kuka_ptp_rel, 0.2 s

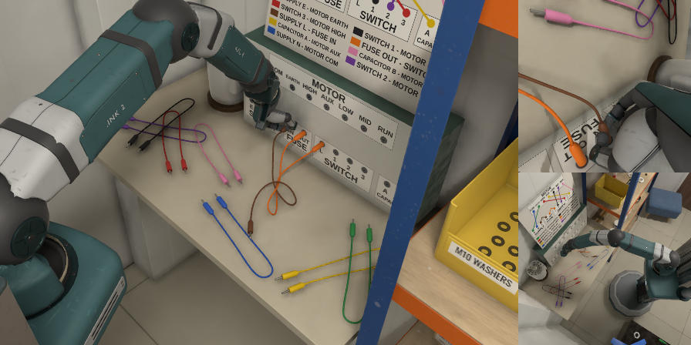R joints 13 71 66 13 -94, 745 -192 874, 30 -68 -66, 42 72 -55, 1, tips 18 36 106, 18 58 109, 7 46 63. Torso joints 759. Base. Camera -258 -393 1717, 69 19 -70, 27 -96 1

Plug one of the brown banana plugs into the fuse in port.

PTP_REL {A1 0.00, A2 -0.05, A3 0.08, A4 -0.04, A5 0.00}
GRIP(7.0)
SET_thumb({thumb_x -0.1, thumb_y -5.9, thumb_z 1.7})
SET_index({index_x -0.7, index_y 6.2, index_z 0.2})
SET_middle({middle_x 0.0, middle_y -0.5, middle_z 0.9})
